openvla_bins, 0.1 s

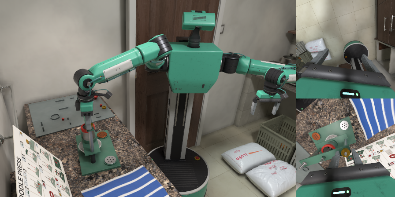R -257 110 992, -4 88 47, 20 47 -86, 40. L 619 73 1227, -3 88 48, -100 0 -8, 110. Base. Camera 814, 3 -88 -47

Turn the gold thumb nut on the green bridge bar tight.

128 128 128 128 131 130 93 128 128 128 128 128 128 255 128 128 128
